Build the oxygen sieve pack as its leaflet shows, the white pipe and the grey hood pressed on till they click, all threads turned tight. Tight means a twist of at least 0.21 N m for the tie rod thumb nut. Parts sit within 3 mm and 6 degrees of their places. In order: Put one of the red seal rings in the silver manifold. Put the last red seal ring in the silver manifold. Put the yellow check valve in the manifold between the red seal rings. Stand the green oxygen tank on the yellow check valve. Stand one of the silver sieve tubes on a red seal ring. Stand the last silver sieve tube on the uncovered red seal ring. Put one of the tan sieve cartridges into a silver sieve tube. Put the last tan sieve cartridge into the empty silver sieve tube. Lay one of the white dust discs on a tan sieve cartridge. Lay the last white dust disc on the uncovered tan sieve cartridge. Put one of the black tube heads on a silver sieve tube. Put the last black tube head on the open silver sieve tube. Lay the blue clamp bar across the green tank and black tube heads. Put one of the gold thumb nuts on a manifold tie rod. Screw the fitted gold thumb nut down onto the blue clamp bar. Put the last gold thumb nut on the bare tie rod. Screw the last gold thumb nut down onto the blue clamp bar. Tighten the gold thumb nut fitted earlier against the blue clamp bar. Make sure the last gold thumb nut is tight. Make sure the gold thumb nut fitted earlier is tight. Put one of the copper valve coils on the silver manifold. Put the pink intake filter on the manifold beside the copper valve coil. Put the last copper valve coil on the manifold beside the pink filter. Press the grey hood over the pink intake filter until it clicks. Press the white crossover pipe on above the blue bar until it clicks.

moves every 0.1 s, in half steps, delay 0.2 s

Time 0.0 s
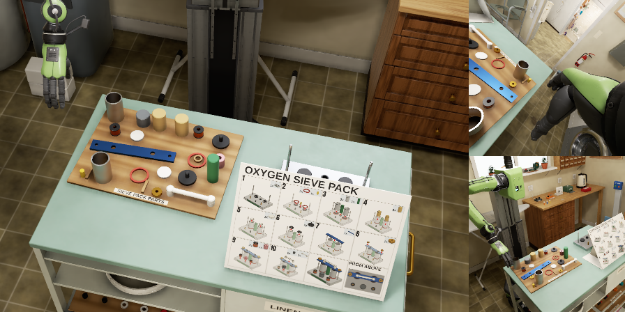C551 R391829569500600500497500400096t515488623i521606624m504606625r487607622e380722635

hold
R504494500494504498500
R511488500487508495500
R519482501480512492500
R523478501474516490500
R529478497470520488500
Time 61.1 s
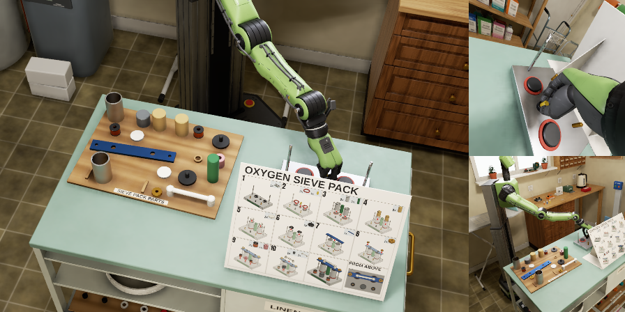C551 R578863525498600499553500415008t515534624i523556625m506557625r490543556e524807606

Ri500504500
Rt500499500i500504500m500504500r500498504
Rr500499505
Rr500499505
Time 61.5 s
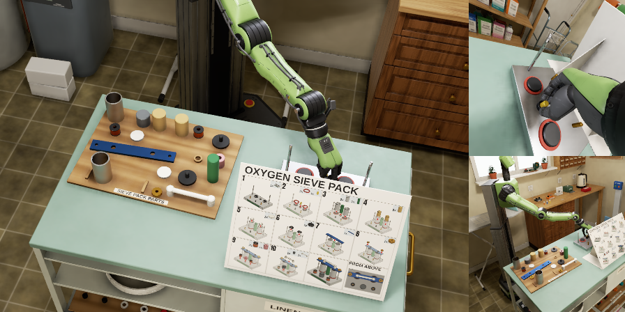C551 R578863525498600499553500415016t515530624i523561625m506561625r490543556e524807606

Rr500499505
Ri500501500r500499505
hold
hold
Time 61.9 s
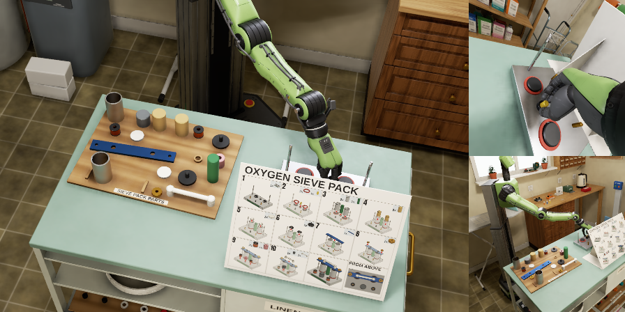C551 R578863525498600499553500415018t515530624i523563625m506564625r490541563e524807606

R500472500t500491500i500509500m500509500
R500444500t500488500i500512500m500512500
R498416499
R491404501500502500500
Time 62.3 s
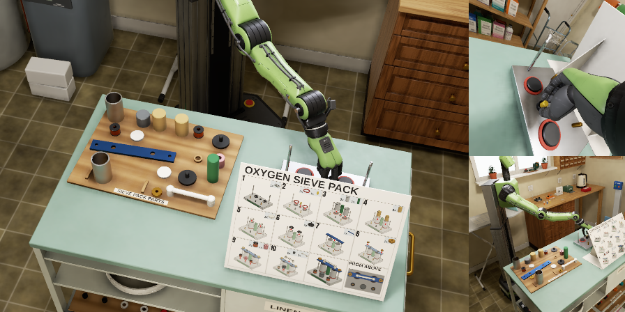C551 R578859525498600499553500415028t515526624i523569625m506569625r490541566e523808606

R473402502500508500500t500498500
R452412502500514500500
R426434503503522499500
R407456501503530497500
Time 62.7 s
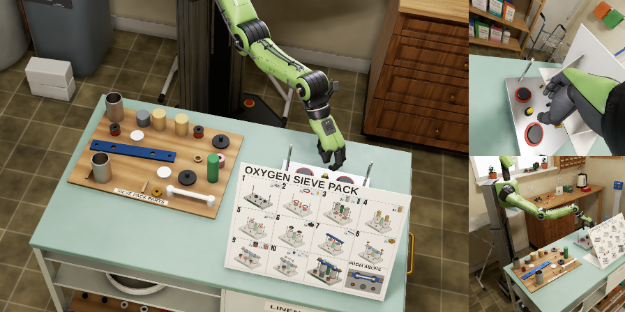C551 R574839525499600498549499413042t515518624i523576625m506575625r490541566e521809605

R402480504503534497500
R404494503501536496500
R409506502502536494500
R410510503502538494500
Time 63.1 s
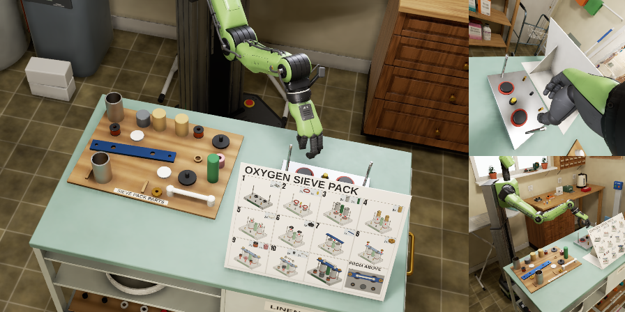C551 R556831526501600500530499405043t515518624i523576625m506575625r490541566e509815605

R415514503502538494500
R418516501502536494500
R419518502500536496500
R421518503500536496500
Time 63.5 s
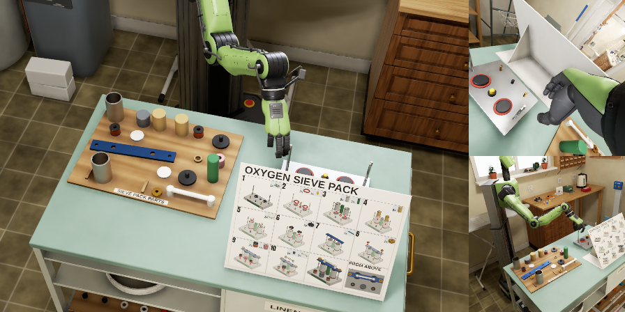C551 R538833526506600500503500400043t515518624i523576625m506576625r490541566e497820606

R421518503500536496500
R421518503500536496500
R421520505500536496500
R423520504499538497500
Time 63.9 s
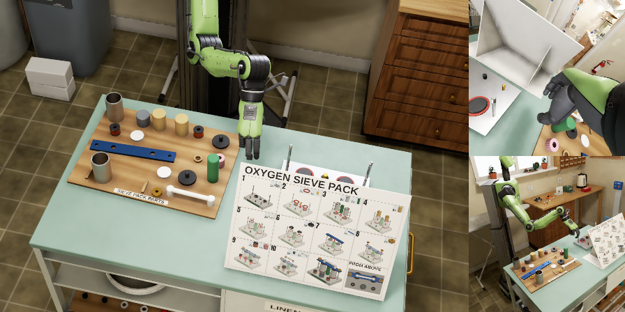C551 R522837527509600497476500403043t515518624i523576625m506576625r490541566e484823608

R423518504499536497500
R425516504501536498500
R438512503500530500500
R452506502500524500500
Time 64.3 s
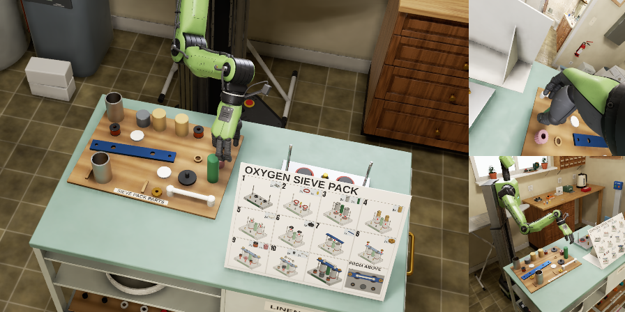C551 R505841527510599494451500413043t515518624i523576625m506576625r490541566e474823609

R471504501
R491500501500504500500
hold
hold
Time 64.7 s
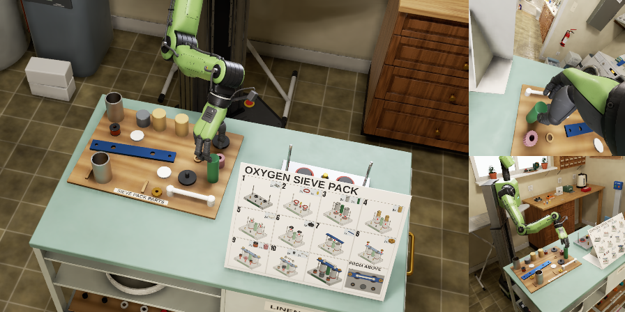C551 R497843527510599493439500421043t515518624i523576625m506576625r490541566e470822609

hold
R500516500500498500500
R500534500500496500500
R499544502500496500500
R499540502500496500500
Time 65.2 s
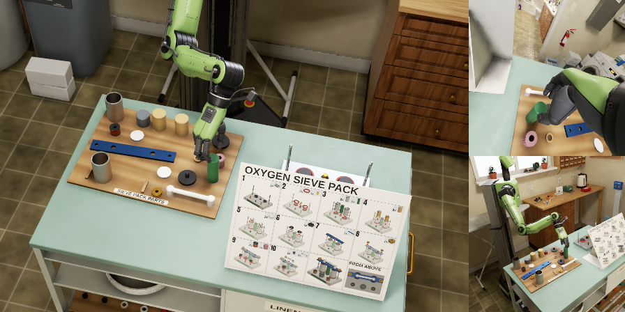C551 R497845527510599493440500420043t515518624i523576625m506576625r490541566e470823610

R500524500500496500500
hold
hold
hold
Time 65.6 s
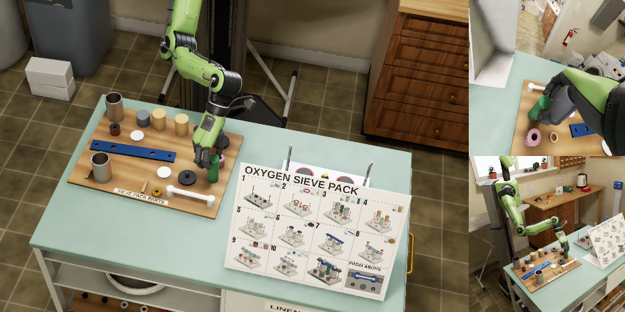C551 R497852527510599493442500418043t515518624i523576625m506576625r490541566e469825612

hold
Rt500505500i500497500m500496500
Ri500496500m500495500
Rt500505500i500496500m500495500
Rt500504500i500496500m500495500
Rt500504500i500496500m500495500
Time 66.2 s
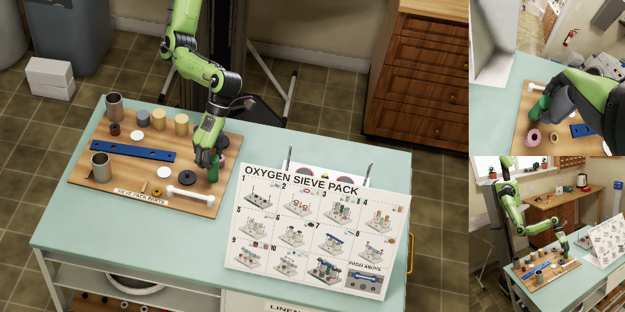C551 R497852527510599493442500418035t515522624i523573625m506571625r490541566e469825612

Rt500504500i500496500m500495500
Rt500499500i500499500m501500500
Rt500506499i500499500m500498499
Rt501513497i500496499m500495498r500500497
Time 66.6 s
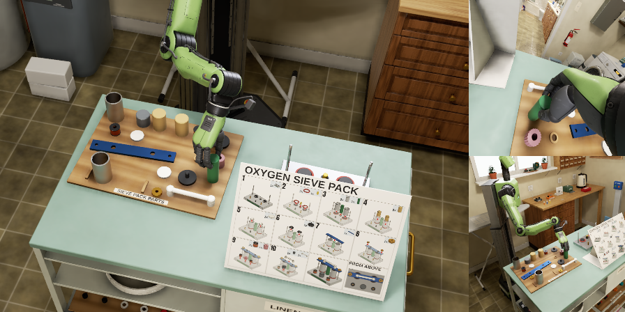C551 R497851527510599493442500418029t515524625i524569625m506567626r490541566e469825612

Rt502518495i499493498m499492497
Rr500500497
Rt501516496i499491498m500490497r500500497
hold
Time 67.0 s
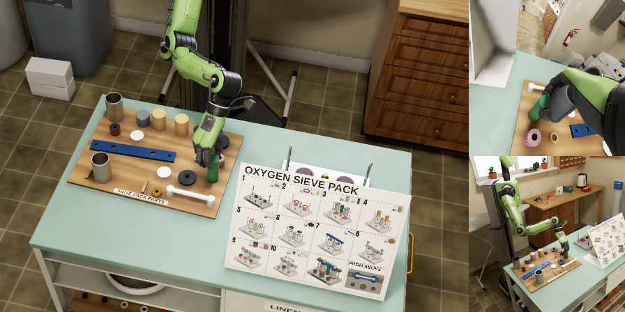C551 R497852527510599493442500418027t515527624i524569625m506567625r490541563e469825612

Rr500500497
Rm499491497r500501497
R502496501
R502472501500502500500t501517495r500501498
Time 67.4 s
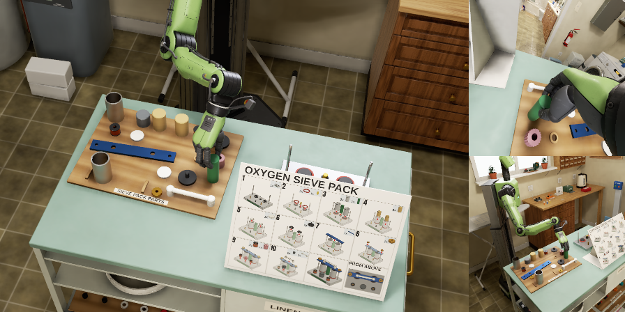C551 R497852527510599493442500418026t515526624i524568625m507566625r490541560e469825612

R506442500500504500500
R520416499500500500500m500492497r500501498
R537404500500490500500
R556406499500478500500
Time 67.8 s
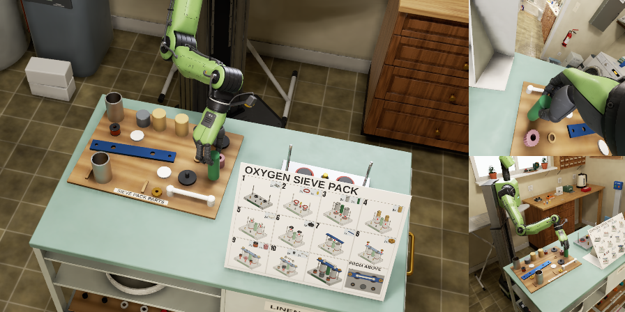C551 R498844527510599493441500419026t515526624i524568625m506566625r490542557e471822609

R570416498500470500500
R581428496500466500500
R588438496500462500500
R592450496500462500500
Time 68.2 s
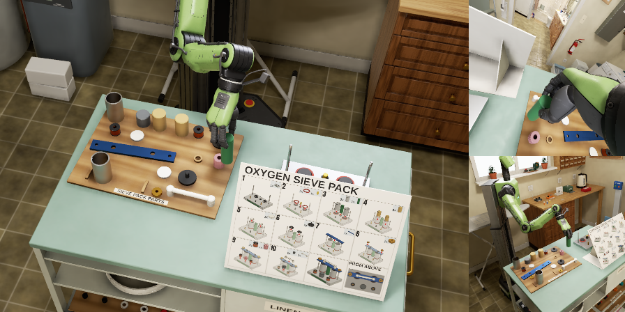C551 R510825527511599494455500411026t515526624i524568625m506566625r490543556e482817602

R595456495500462500500
R599466495500462500500
R605472497500462500500
R609482496500462500500
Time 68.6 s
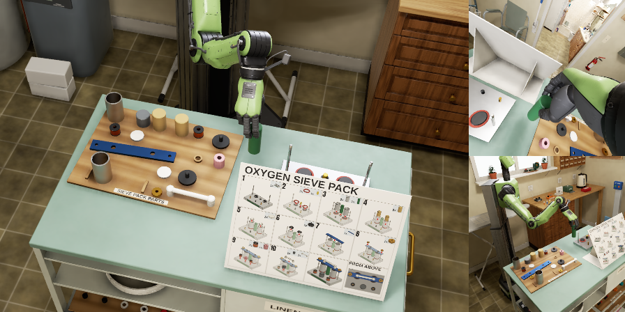C551 R529814526512599498482500402026t515526624i524568625m506566625r490543556e497812599

R611490497498462499500
R612502495498464499500
R612514495501468498500
R607534497501472498500
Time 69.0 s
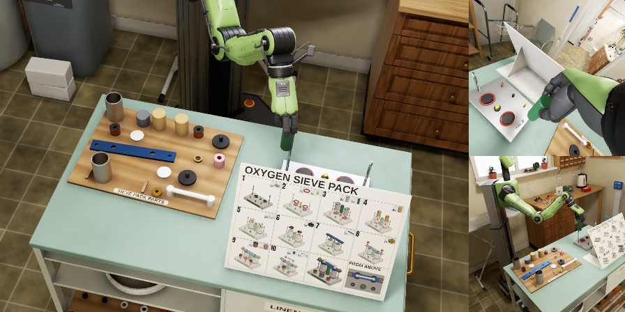C551 R552812526512599501510500400026t515526624i524568625m506566625r490543556e513806599

R596554497498476499500
R572576499498482499500
R548592500498488499500
R523590501
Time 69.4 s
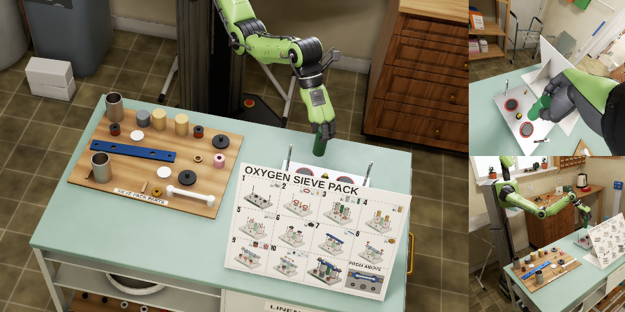C551 R573820525511599504530500405026t515526624i524568625m506566625r490543556e523802602

R506572500
R500540500
hold
hold
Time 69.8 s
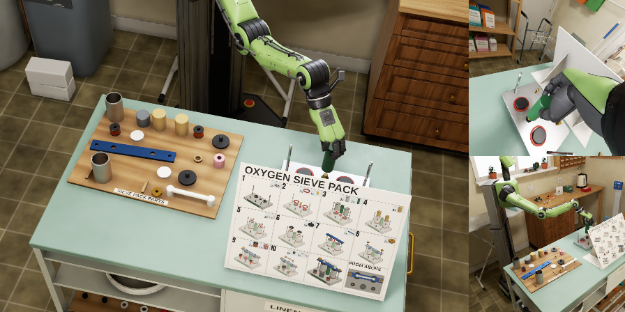C551 R578836525511599504534500406026t515526624i524568625m506566625r490543556e523806605

R498500499
R498502499500500500500
R498506499497498501500
R500512500
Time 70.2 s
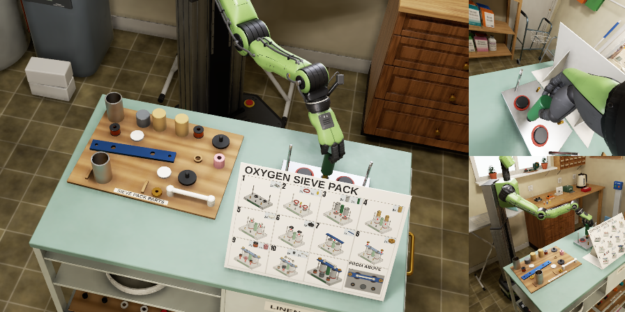C551 R578837525512599504533500406026t515526624i524568625m506566625r490543556e522807605

R499518502497498501500
R499524502
R500528500
R500526500
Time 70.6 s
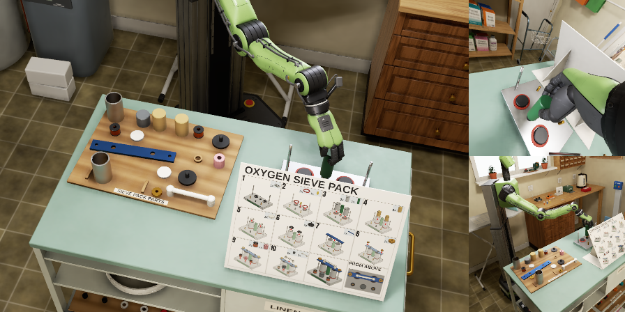C551 R577841525511599503535499406026t515526624i524568625m506566625r490543556e522808606

R500524500t500516496
R500520500498500499500
R499520502
hold
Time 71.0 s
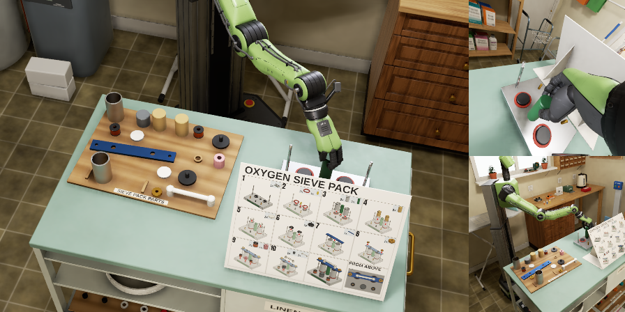C551 R577844525512599501535497406026t515526624i524568625m506566625r490543556e522809606

hold
R501510498
R500502500
R501496498
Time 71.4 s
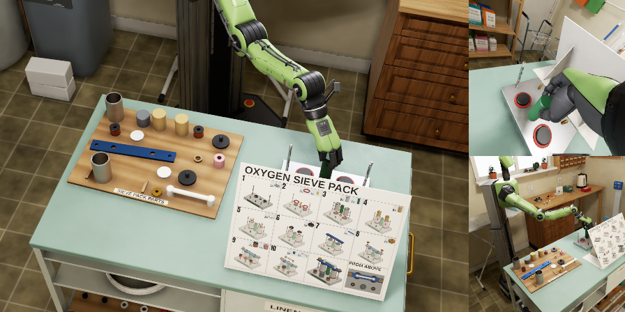C551 R577844525512599501535497406026t515526624i524568625m506566625r490543556e521809606

R500492500
R500492500
R499494502
hold
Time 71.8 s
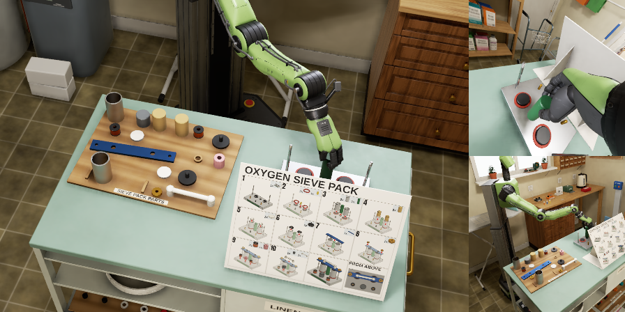C551 R577843525511599502535498406026t515526624i524568625m506566625r490543556e522809606

hold
R501500498
R501500498501498503500
R500502500
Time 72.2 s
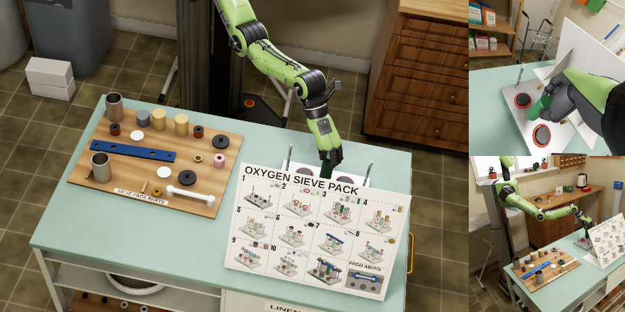C551 R577843525511599502535498406026t515526624i524568625m506566625r490543556e522809606

R500506500
R500510500
R500512500
R500516500
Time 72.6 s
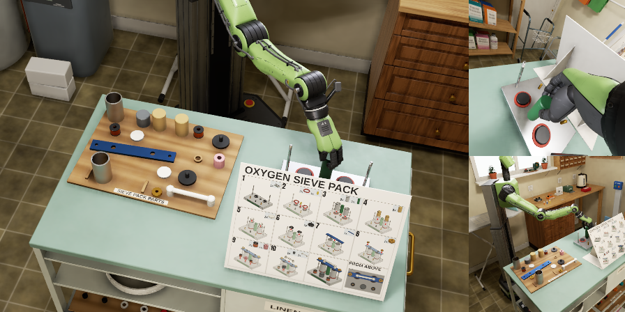C551 R577844525510599502536498407026t515526624i524568625m506566625r490543556e522809606

R502512501
R502506501
hold
hold
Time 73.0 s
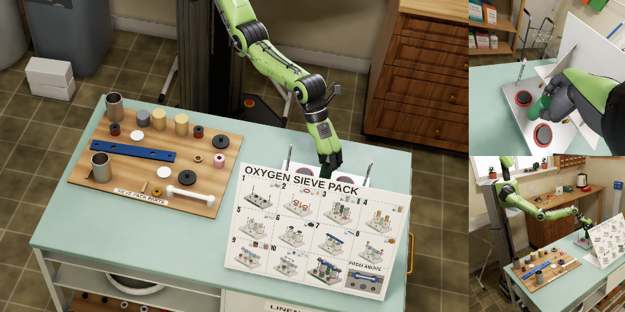C551 R578847525510599503536499407026t515526624i524568625m506566625r490543556e522809606

hold
Rt501509498i499496499m500496499
Rt501500500i500499500m500499500
Rt500499500i500502500m500501500
Rt500498500i500503500m500503500
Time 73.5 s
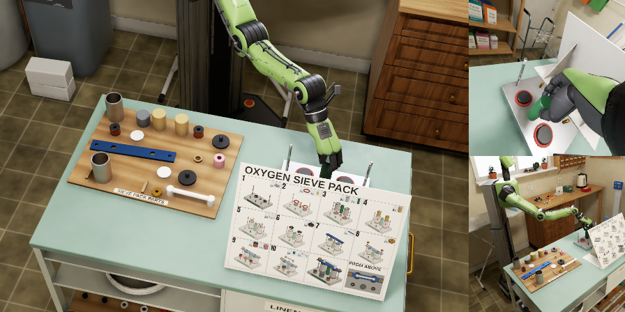C551 R578847525510599503536499407028t515525624i524568625m506567625r490543556e522809606

Rt500497500i500504500m500504500
Rt500496500i500504500m500506500r500499502
Ri500502500r500499505
Rr500499506
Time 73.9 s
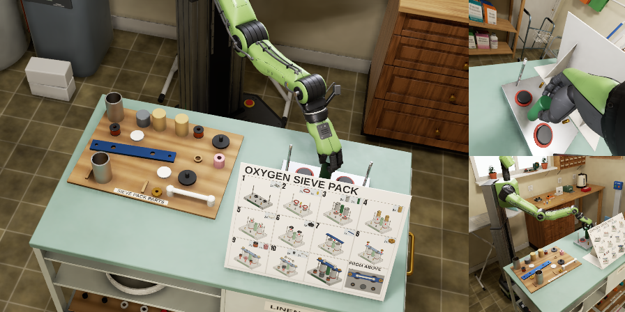C551 R578847525510599502536499407036t515522625i524573625m506571625r490542556e522809606

Rr500499506
Rr500499505
hold
hold
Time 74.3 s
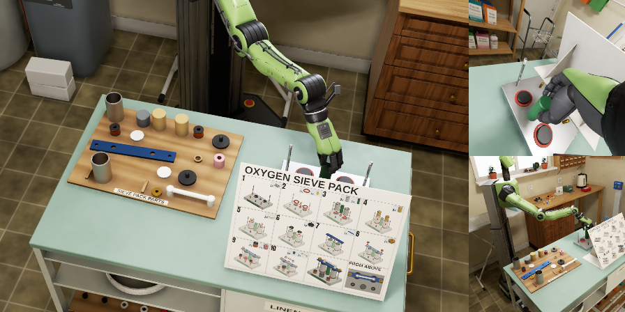C551 R577847525510599502536499407039t515520625i524573625m506574626r490541564e522809606

R498472499t500492500i500508500m501508500r500500501
R491444501t500489500i500511500m501511500
R463430500500508500500
R428442501500518500500
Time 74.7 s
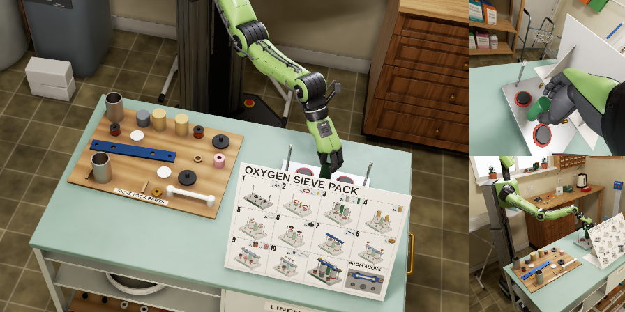C551 R577841525510599502536498407052t515514625i524580625m506581626r490540566e522808605

R402460502500526500500
R391480504502528501500
R386494504501530503500
R384502503501534503500
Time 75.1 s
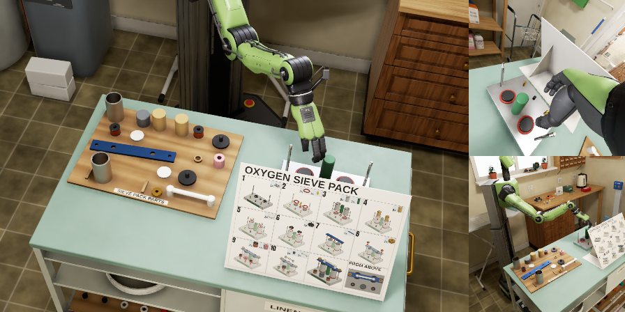C551 R559832525510599500520498402061t515509625i524584625m507585625r490540566e512814605

R384506503501536503500
R385506501501536503500
R385508501501538503500
R387510502503538503500
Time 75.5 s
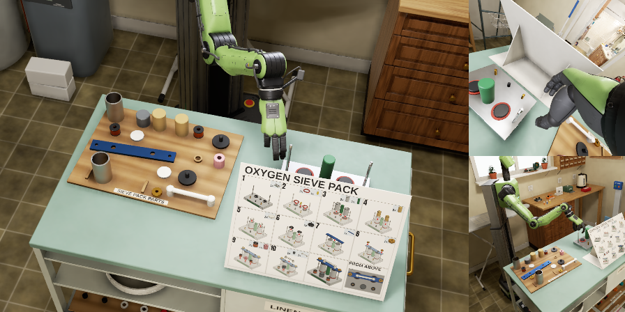C551 R535832525509600498495498400061t515509625i524584625m507585625r490540566e496820605

R393512503503538503500
R398510502501538503500
R402510504501538503500
R404510503503538503500
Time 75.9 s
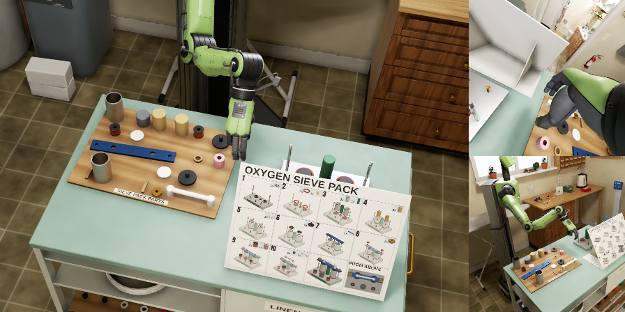C551 R512835525506600497467499406061t515509625i524584625m507585625r490540566e481821606

R409512502503538503500
R413512502501540503500
R417512503501540503500
R421510503501538503500
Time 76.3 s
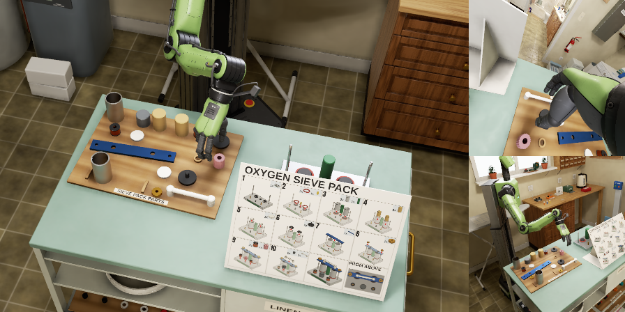C551 R493837526504600497442499419061t515509625i524584625m507585625r490540566e470819606

R424510502503538503500
R426508501502538501500
R430508502502540501500
R430510502502540501500
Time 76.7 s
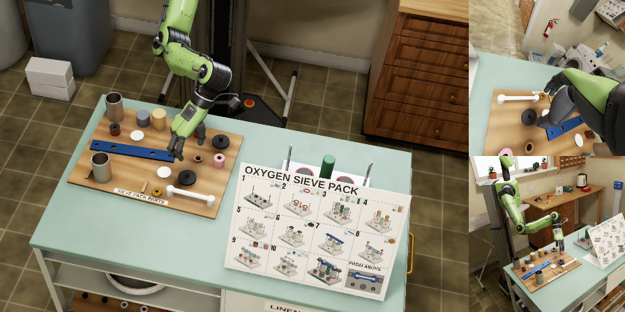C551 R477839526502600497421500438061t515509625i524584625m507585625r490540566e463815605

R432508503502538501500
R434508504502538501500
R434508504502538501500
R432508503502538501500
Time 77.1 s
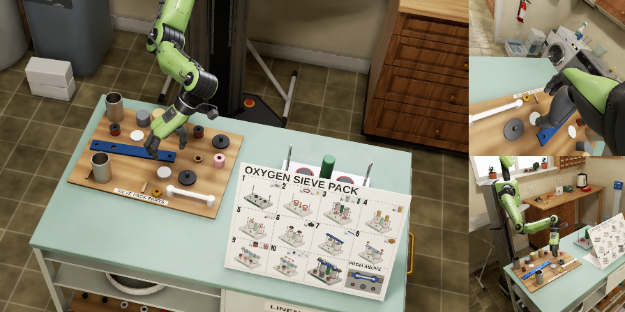C551 R463841526501600498407500463061t515509625i524584625m507585625r490540566e460812603

R430508502502538501500
R428508501500540500500
R421510503500540500500
R410510503502536501500
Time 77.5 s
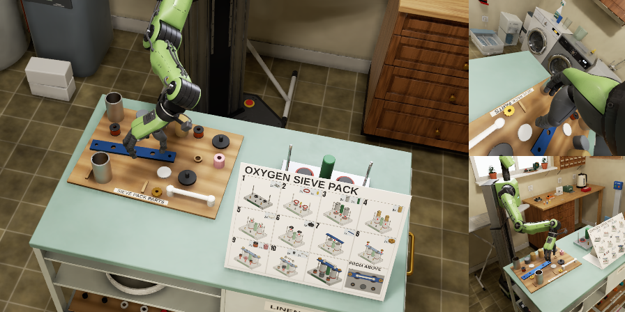C551 R449843526500600499400500491061t515509625i524584625m507585625r490540566e458807600

R400510503502530501500
R395510503500524500500
R408508504499514502500
R428504503499506502500
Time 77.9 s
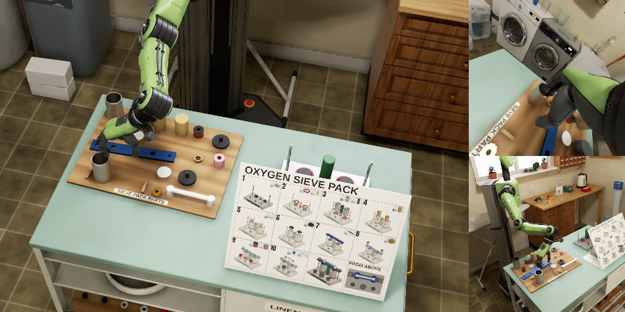C551 R428846526500600501401500515061t515509625i524584625m507585625r490540566e456799597

R461500501
hold
hold
hold
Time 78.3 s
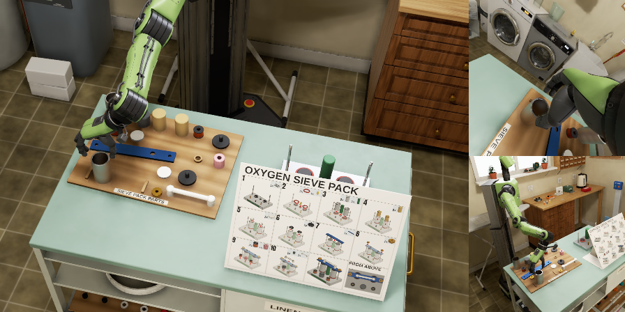C551 R418846526500600500402500517061t515509625i524584625m507585625r490540566e453795596

hold
hold
R500516500500498500500
R499534502500496500500
R499544502500494500500
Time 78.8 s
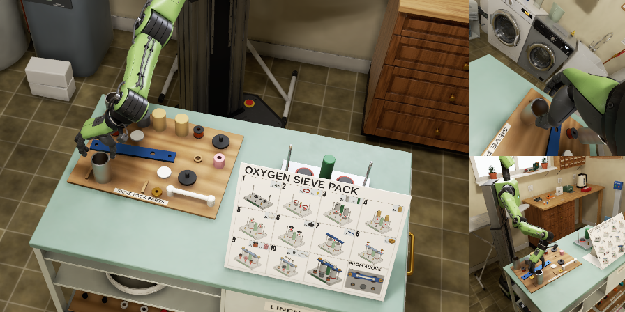C551 R418846526500600500401500517061t515509625i524584625m507585625r490540566e453796596

R500540500500494500500
R500524500
R500508500500498500500
hold
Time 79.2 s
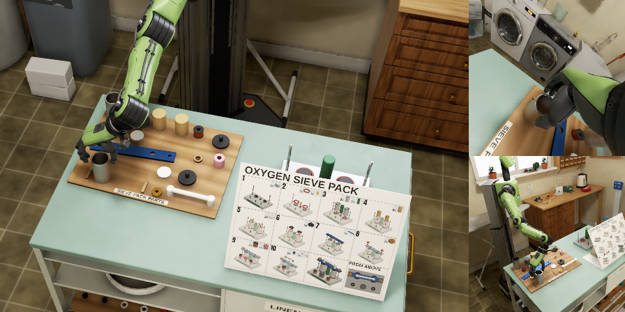C551 R418855526500600500401500513061t515509625i524584625m507585625r490540566e455798597

hold
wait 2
R502498501
hold
hold
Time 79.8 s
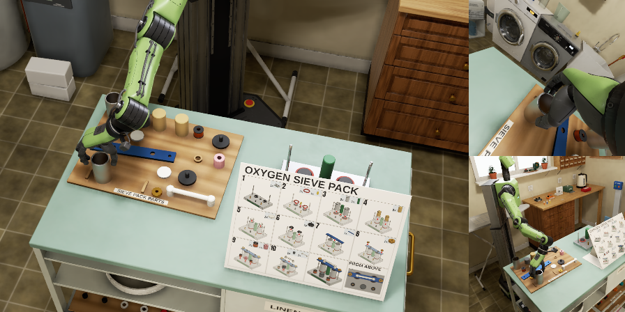C551 R418855526500600500401500513061t515509625i524584625m507585625r490540566e455798597

hold
Rt500506500i500495500m500495500
hold
Ri500495500m500495500
Rt500504500i500495500m500495500
Rt500499500i500495500m500495500
